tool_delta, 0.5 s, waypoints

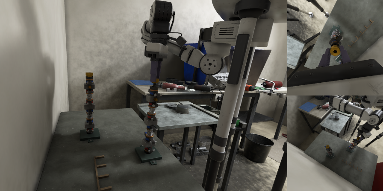R 49 79 582, 0 100 0, -38 0 -92, 31. Base. Camera 1167, 2 25 97, 100 -8 0

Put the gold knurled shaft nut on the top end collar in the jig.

R500500505500500491469 B500500500
